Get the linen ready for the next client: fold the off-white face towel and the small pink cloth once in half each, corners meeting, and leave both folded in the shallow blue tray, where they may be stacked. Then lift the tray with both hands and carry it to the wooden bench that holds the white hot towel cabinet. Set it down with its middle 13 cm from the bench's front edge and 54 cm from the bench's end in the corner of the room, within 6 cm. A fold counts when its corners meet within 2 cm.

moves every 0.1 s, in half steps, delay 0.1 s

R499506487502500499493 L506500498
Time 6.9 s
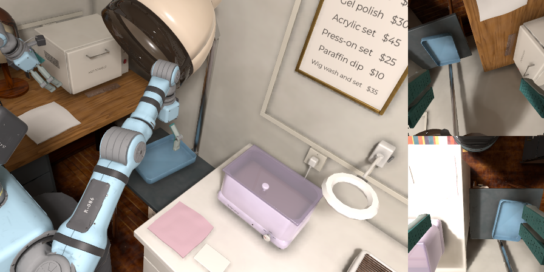C542 R488681447500600500426500567120e473643390 L389671500537580548443479579120e324634434

R503512490503504503500
R507516497505508507486
R515544500502518516500e525578524
R530542520518528523493e536590520
R547548530529542529500e547596509 L507498501
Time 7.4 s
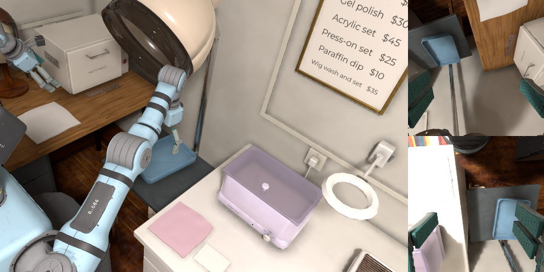C542 R490686449492600504433492574104e476648391 L389671500537580548443479579120e324634434

R560566525530554535493
R566578514526558537500
R566580503522558537492
R561582486517554536500
R558588467512554534493
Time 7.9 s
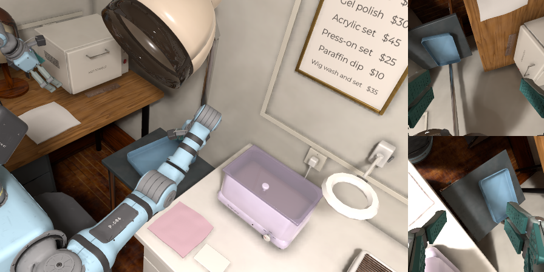C542 R506703454473589536482459589085e492676388 L389671500537580548443479579120e324634434

R549590450506552534500
R536586435498546533492
R525580429493540531500
R514576425491536530493
R504572420487532527500
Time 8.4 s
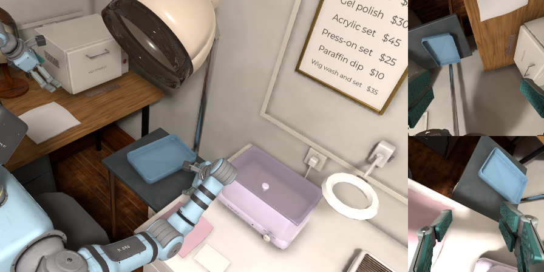C542 R516724439468580551534460585068e500706372 L389671500537580548443479579120e324634434

R495570414485530526493
R488562418484524524500
R486552428485518521493
R486538445487512516500
R488526461491508510500
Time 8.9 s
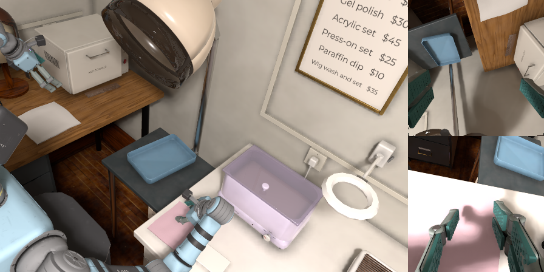C542 R513739419464579550560479577050e500724353 L389671500537580548443479579120e324634434

R493516479494504507500
R501508491497500503500
hold
hold
hold
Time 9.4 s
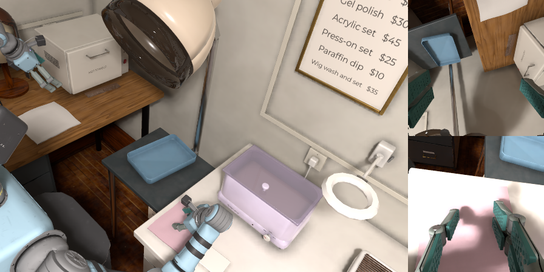C542 R512741416463579548563484576050e499726348 L389671500537580548443479579120e324634434

hold
hold
R503506497
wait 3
R502504499
L504492500
Re485494515 L504484500e489516515
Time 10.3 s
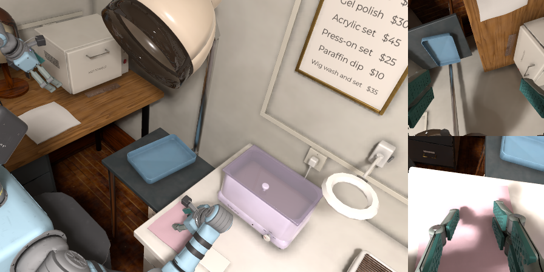C542 R512742416463579548563484576050e499726348 L389671500537580548443479579120e324634434

Re482488514 L506478498e488510518
Re479484513 L506472498e488506518
R501506497e479482511 L504468498e488502518
Re478478509 L504464500e488496518
Re478476509 L506462500e488494518
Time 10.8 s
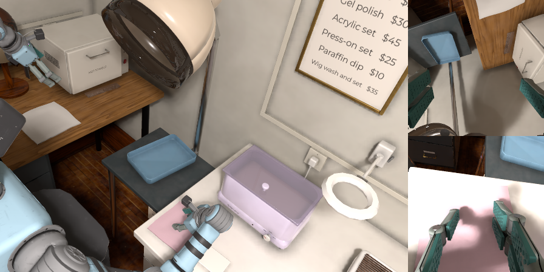C542 R512742416462579548563484576050e497723347 L389665500537580548443479579120e324628434

Re476474510 L506458500e490490517
Re476472510 L506456498e488490518
Re476470510 L504456498e488490518
Re479472511 L504458498e488494518
Re479474511 L504460500e490494517
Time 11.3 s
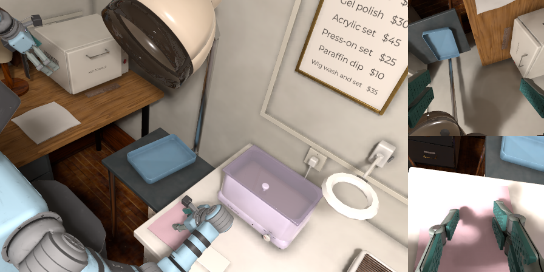C542 R512742416462579548563484576050e495714346 L389654500537580548443479579120e324617434

R501502497e479474511 L506462500e490496517
Re481478512 L506468500e488502518
Re481482512 L506472500e488506518
R502502499e484486513 L504476498e490512517
Re486492512 L504482498e487518516
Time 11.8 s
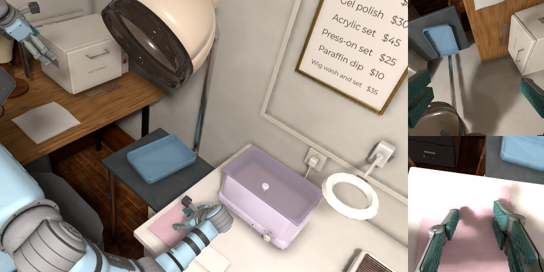C542 R512742415462579548563484576050e493707345 L389645500537580548443479579120e324608434

Le490524517
L506496500
hold
hold
hold
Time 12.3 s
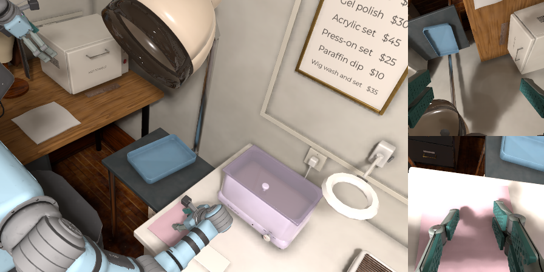C542 R512742416463579548563484576050e492705345 L389643500537580548443479579120e324606434

R501502497497500499500
R501504497495500498500
R499506498492502497500
R498506496490502497500
R498506496490500497500
R499506498490500497500
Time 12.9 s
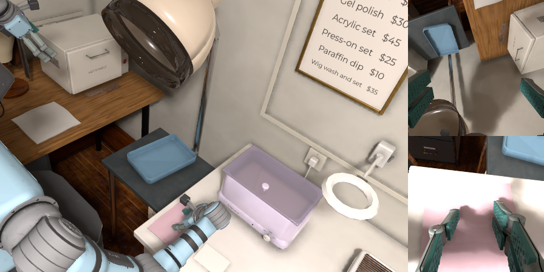C542 R511742415465583544564486576050e491706346 L389643500537580548443479579120e324606434

R499508498492502497500
R499510498
R499512498
R501514497
R502514499
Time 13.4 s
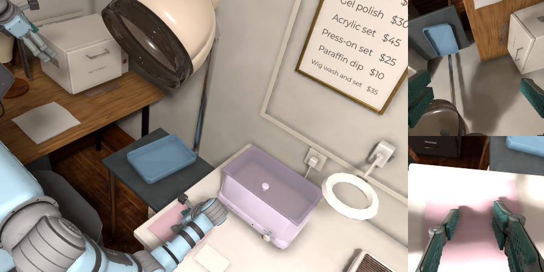C542 R511744415467585540564489576050e490706348 L389643500537580548443479579120e324606434

R502514499
R502514499
R502514499
R502502499 L506500500
hold
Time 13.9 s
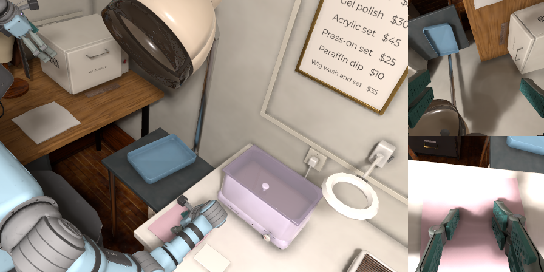C542 R511746415467585541564488576051e490706348 L389643500537580548443479579120e324606434

hold
hold
hold
hold
R501506497499498503500
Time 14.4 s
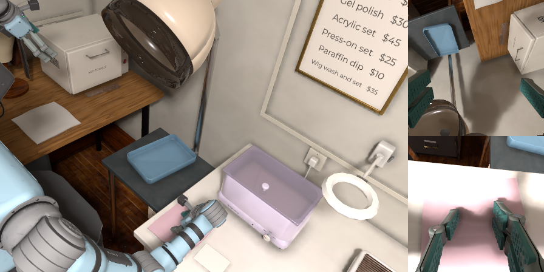C542 R511746415467585540564489576050e490706348 L389643500537580548443479579120e324606434

R501510497499498503492
hold
R500508496502500499490
R500510496502500499492
R500510496502500499490
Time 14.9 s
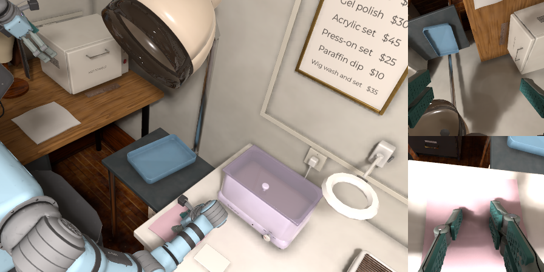C542 R511746415467585541563488576039e490706348 L389643500537580548443479579120e324606434

R500510496502500499500
R498510496503500497490
R498510496503500497500
R500510496506500498491
R500510496507500497500
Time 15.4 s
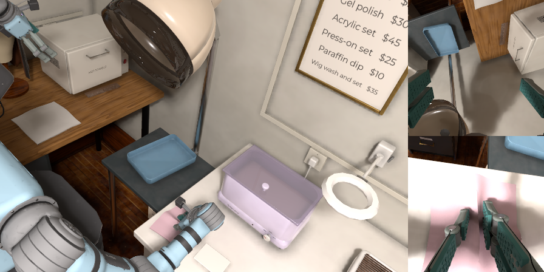C542 R511746415470585544563483576020e488708345 L389643500537580548443479579120e324606434

R500510496507500495493
R500510496505500496493
hold
hold
hold
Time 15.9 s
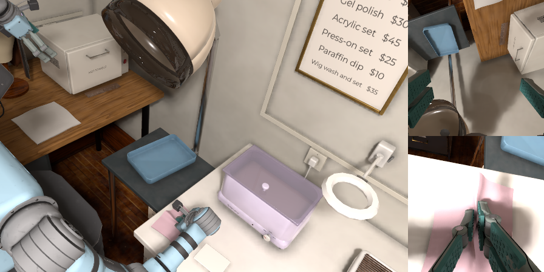C542 R510746414474583549562475575005e486710342 L389643500537580548443479579120e324606434

hold
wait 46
R501502497 L510506503494496500494
R501494497 L514518507487492499489
R504482500497498503500 L521536515477488497500
R504472500495498504500 L531550522468482491491
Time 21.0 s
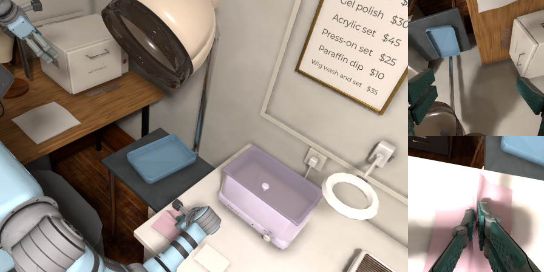C542 R510745414473583548562476575005e487710342 L391646501535583543440485578109e326604435

R504468500493500505500 L543562530463478485500
R503464501496500506500 L552568533465476478495
R503460501496500506500 L560570531468474470500
R503456501496500506500 L563570528471474460495
R503452501495500504500 L557564524476472447500
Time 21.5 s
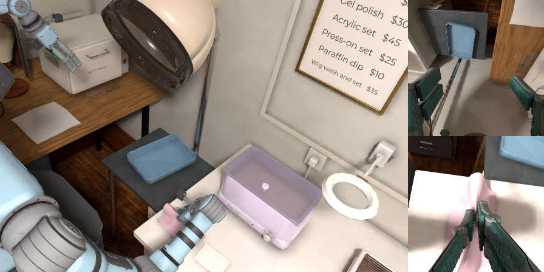C542 R511734415470584545563482576005e490707345 L404664509545587522426522563096e343601446

R503450503495500504500 L548556521479468439494
R503452512498500505500 L533542517481466439500
R502458525500502506500 L524532512484464440495
R503466544502506506500 L517524510486462439500
R505474559504508505500 L511518511484460440495
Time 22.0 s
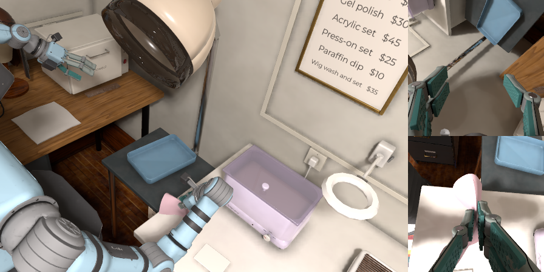C542 R511721419468584543565486575005e495701351 L414676515577559526436570532082e337618454

R503478570506508504500 L505514511483458442500
R501480571506506504500 L500512511483460449500
R501488545504504500500 L500508504489476468500
L501502497497492488500
R502502499 L504498494501498497494
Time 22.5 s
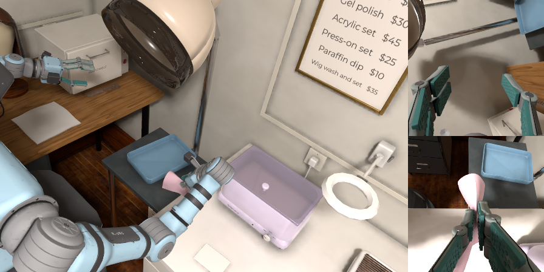C542 R511716434467582548569486571005e495694364 L414679518584530545464593506077e325642452

R501502502503502501500 L504500494498496496500e491534495
R501498513503502501500 L504502498494492490500
R499496520 L503504501492488486500
R498496522500502500500 L502506504491486484500
R498494522 L503504501494488485500
